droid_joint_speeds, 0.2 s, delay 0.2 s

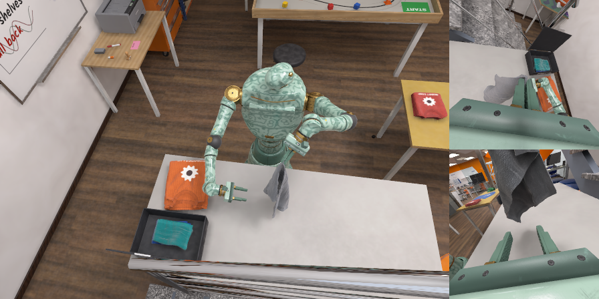R joints 69 20 -60 34 -73 97 -128, 603 -94 179, -6 97 -25, 100 7 0, 50. L joints 127 32 -79 80 125 -87 67, 576 97 584, 58 -46 -67, -35 -88 31, 3. Torso joints 346. Base. Camera 1259 56 1766, -51 -18 -85, -19 98 -9

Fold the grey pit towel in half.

[0.00, 0.00, 0.00, 0.00, 0.00, 0.00, 0.00, 0.54, 0.00, 0.00, 0.00, 0.00, 0.00, 0.00, 0.00, 1.00, 0.000, 0.000, 0.000, 0.00]
